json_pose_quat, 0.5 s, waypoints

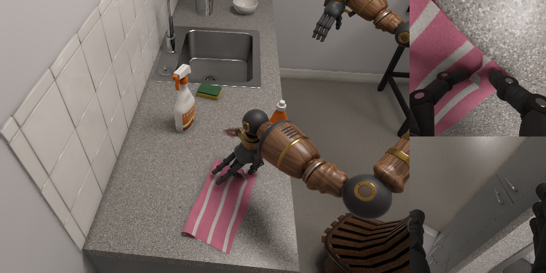R 699 -237 166, 0 0 -100, 0 100 0, 126, tips 0 -75 145, 23 74 147, 0 74 147, -23 74 147. L 428 544 21, 2 4 -100, -37 -93 -4, 24, tips 0 22 145, 23 -101 131, 0 -20 147, -23 -103 129. Camera 8 1060 878, 54 -44 -72, -63 -78 0
{"right": {"position": [0.699, -0.237, 0.166], "rotation": [0.000, 0.000, -1.000, 0.000], "gripper": 0.126, "thumb": [0.000, -0.075, 0.145], "index": [0.023, 0.074, 0.147], "middle": [0.000, 0.074, 0.147], "ring": [-0.023, 0.074, 0.147]}, "left": {"position": [0.428, 0.544, 0.021], "rotation": [0.021, -0.982, 0.190, -0.005], "gripper": 0.024, "thumb": [0.000, 0.022, 0.145], "index": [0.023, -0.101, 0.131], "middle": [0.000, -0.020, 0.147], "ring": [-0.023, -0.103, 0.129]}}

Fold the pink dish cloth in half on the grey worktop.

{"left": {"position": [0.426, 0.539, 0.022], "rotation": [0.020, -0.982, 0.189, -0.005], "gripper": 0.007, "thumb": [0.000, 0.014, 0.145], "index": [0.023, -0.103, 0.128], "middle": [0.000, -0.011, 0.147]}}
